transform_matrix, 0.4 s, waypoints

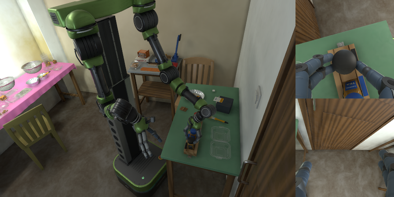R 525 -299 389, 69 -13 -72, 27 -87 41, 126, tips 0 -75 146, 12 74 147, -12 74 147. L 530 41 108, 6 -38 -92, -100 0 -6, 38, tips 0 28 145, 12 -30 147, -12 -25 145. Base. Camera 919 -687 1091, -57 56 -61, 76 64 -11
right matrix: 0.676 0.271 0.686 0.525 0.477 -0.870 -0.126 -0.299 0.562 0.412 -0.717 0.389; gripper: 0.126; thumb: 0.000 -0.075 0.146; index: 0.012 0.074 0.147; middle: -0.012 0.074 0.147
left matrix: -0.022 -0.998 0.057 0.530 -0.924 -0.002 -0.383 0.041 0.383 -0.061 -0.922 0.108; gripper: 0.038; thumb: 0.000 0.028 0.145; index: 0.012 -0.030 0.147; middle: -0.012 -0.025 0.145
base: 0.000 0.000 0.000

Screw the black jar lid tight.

right matrix: 0.676 0.271 0.686 0.525 0.477 -0.870 -0.126 -0.300 0.562 0.412 -0.717 0.389
left matrix: -0.023 -0.998 0.059 0.531 -0.925 -0.001 -0.379 0.039 0.378 -0.064 -0.923 0.107; gripper: 0.045; thumb: 0.000 0.032 0.145; index: 0.012 -0.032 0.147; middle: -0.012 -0.031 0.145
